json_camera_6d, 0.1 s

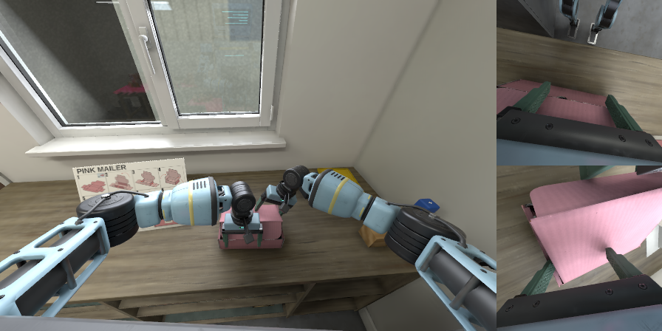R 84 186 679, -38 71 59, -93 -29 -24, 96. L -19 272 586, 0 87 50, -100 1 -1, 104. Base. Camera 679, 0 -78 -63
{"right": {"position": [0.084, 0.186, 0.679], "rotation": [-0.001, 0.638, -0.770, -0.925, -0.293, -0.242], "gripper": 0.096}, "left": {"position": [-0.019, 0.272, 0.586], "rotation": [0.015, 0.496, -0.868, -1.000, 0.008, -0.013], "gripper": 0.104}, "base": [0.000, 0.000, 0.000]}

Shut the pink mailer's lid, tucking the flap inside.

{"right": {"position": [0.084, 0.199, 0.686], "rotation": [0.009, 0.632, -0.775, -0.920, -0.298, -0.254], "gripper": 0.096}, "left": {"position": [-0.019, 0.259, 0.603], "rotation": [0.010, 0.603, -0.798, -1.000, 0.007, -0.007], "gripper": 0.104}, "base": [0.000, 0.000, 0.000]}
